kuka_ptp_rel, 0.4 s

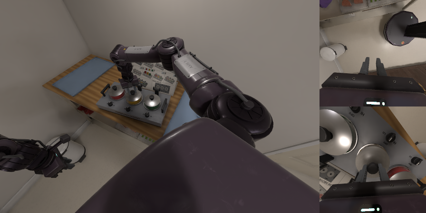R joints 88 29 -108 52 -74 10 -44, 615 -282 154, 0 0 -100, 36 93 0, 32. L joints 100 45 -115 110 -71 1 -113, 438 194 180, 0 0 -100, -100 -7 0, 20. Torso joints 885. Base. Head -45 55. Camera 108 -51 725, 40 -40 -82, -71 -71 0

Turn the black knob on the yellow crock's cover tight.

R: PTP_REL {A1 1.49, A2 -0.57, A3 -2.20, A4 0.23, A5 0.17, A6 1.75, A7 48.43}
R: GRIP(0.0)
L: PTP_REL {A1 0.65, A2 0.22, A3 0.31, A4 0.34, A5 -0.60, A6 0.57, A7 0.15}
SET_torso({t1 -5.7})
